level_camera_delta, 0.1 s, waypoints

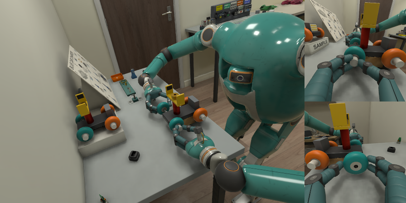R -25 437 620, 35 16 -92, -93 0 -36, 53, tips 0 -35 145, 12 34 146, -12 35 147. L 38 439 464, -39 11 91, 92 0 39, 9, tips 0 13 144, 12 -13 146, -12 -13 146. Base. Camera 489, -9 54 84, 99 16 0

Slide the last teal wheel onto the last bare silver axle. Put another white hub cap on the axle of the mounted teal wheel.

R506500486499497500486t500513497i500490498m500487498 L498501503499501500491t500490495i500509497m500508497 B500500500
